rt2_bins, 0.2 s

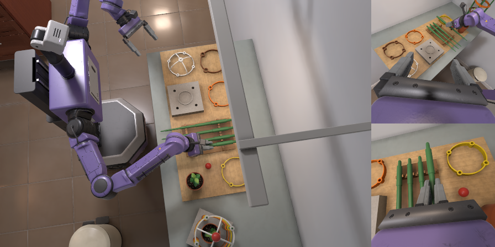R 625 -385 89, 73 1 -68, 2 -100 0, 13. L 412 42 309, 52 -62 -59, -76 -65 0, 94. Base. Camera 498 -697 1477, 2 30 -95, 99 -14 -2

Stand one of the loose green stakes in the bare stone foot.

0 128 136 140 106 128 151 255 128 128 128 128 128 128 0 128 128 128
